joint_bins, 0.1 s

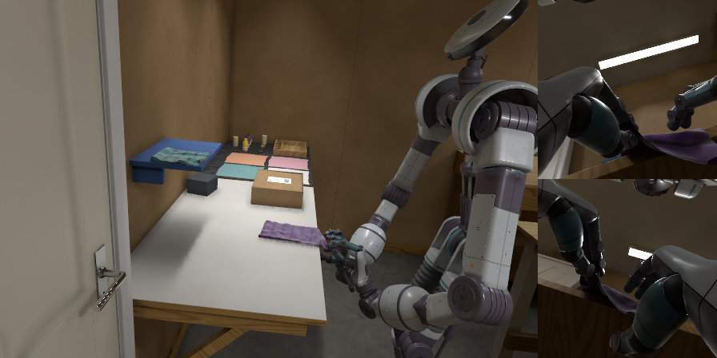R joints 17 27 -64 66 -148 -102 153, 426 -80 791, 85 37 37, -40 -1 92, 70, tips 21 13 153, 30 103 155, 6 103 155. L joints 16 30 -71 83 -141 -89 142, 402 7 843, 89 -38 26, 27 -1 -96, 0, tips 21 -45 154, 31 -60 154, 6 -59 153. Torso joints 555. Base. Camera 600 1290 1509, 5 -95 -32, -99 -7 7

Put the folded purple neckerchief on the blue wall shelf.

128 130 128 132 128 130 127 150 128 128 128 128 128 128 128 128 128 128 128 128 128 128 128 128 0 128 128 128 128 128 128 128 128 128 128 128 128 128
